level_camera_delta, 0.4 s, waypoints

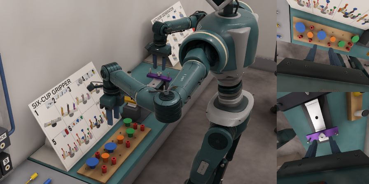R 104 890 1780, 1 100 1, -85 0 53, 39. L -101 856 1257, 1 100 0, 45 0 90, 40. Base. Camera 1027, 0 50 86, 100 0 0

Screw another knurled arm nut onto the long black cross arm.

R515492540496446501500
